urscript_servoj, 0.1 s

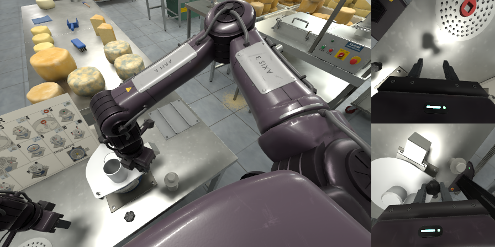R joints 103 19 -112 112 -69 5 58, 387 -37 181, 0 0 -100, -83 -56 0, 33. L joints 87 60 -114 109 -65 -10 93, 406 278 81, 0 0 -100, 69 73 0, 52. Torso joints 785. Base. Camera 119 -40 709, 51 -34 -79, -55 -84 0
servoj([1.8033, 0.3313, -1.9533, 1.9573, -1.2076, 0.0837, 1.0060]) # right
rq_move(178) # right
servoj([1.5144, 1.0473, -1.9904, 1.8960, -1.1265, -0.1727, 1.6299]) # left
rq_move(134) # left
set_torso([0.785])
set_base([0.000, 0.000, 0.0000])

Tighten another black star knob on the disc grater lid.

servoj([1.7908, 0.3357, -1.9431, 1.9501, -1.2149, 0.0852, 1.4850]) # right
rq_move(255) # right
servoj([1.5141, 1.0475, -1.9906, 1.8950, -1.1257, -0.1724, 1.6288]) # left
